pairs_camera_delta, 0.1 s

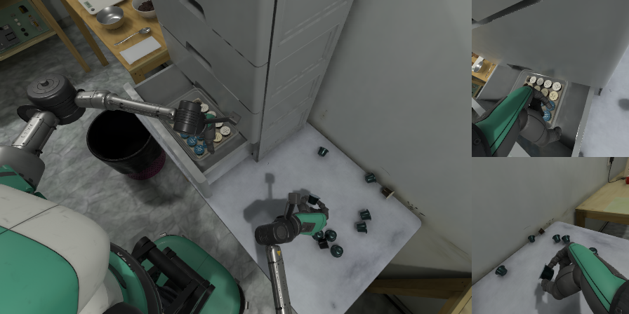R 230 133 780, 23 -39 89, 93 35 -9, 12, tips 15 28 124, 15 66 125, 7 45 63, -10 41 57, -22 41 52. L -71 -42 788, 10 64 76, -2 77 -64, 26, tips 15 -18 124, 15 -76 125, 6 -43 74, -10 -40 66, -21 -39 60. Base. Camera 850, -3 -43 -90

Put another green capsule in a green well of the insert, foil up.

R: position x=-18 y=-5 z=-7 rotation rx=+5.1 ry=-1.6 rz=-7.4 grip=-12 thumb thumb_x=+0 thumb_y=+9 thumb_z=-3 index index_x=+1 index_y=-9 index_z=-2 middle middle_x=+0 middle_y=+0 middle_z=+0 ring ring_x=+0 ring_y=+2 ring_z=-1 little little_x=+0 little_y=+0 little_z=-1 | L: position x=+33 y=+14 z=-32 rotation rx=-3.2 ry=+5.5 rz=-3.4 grip=+5 thumb thumb_x=+0 thumb_y=+4 thumb_z=+0 index index_x=+0 index_y=-3 index_z=+0 middle middle_x=+0 middle_y=+0 middle_z=+0 little little_x=+0 little_y=+0 little_z=+0 | base forward=+0 left=+0 turn_left=+0.0
